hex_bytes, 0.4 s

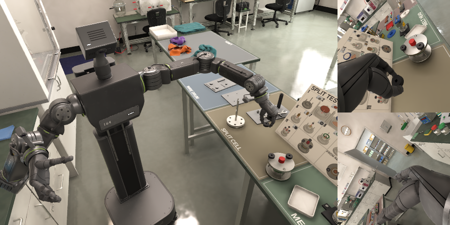R -311 443 347, 98 -4 -18, -16 27 -95, 81, tips 13 -10 103, 18 89 104, 3 90 105, -11 90 102, -24 88 86. L 404 699 790, 0 100 0, -68 0 73, 12, tips 13 -21 105, 13 -56 106, 5 -37 55, -8 -35 50, -18 -34 45. Base. Camera 852, -5 60 80, 100 8 0

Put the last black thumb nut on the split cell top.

8017FB7FE80080080000080080080080080080080080080080080080080080080098A61F8057FC804785FFF800800800800800800800800800800800800800800800800800800
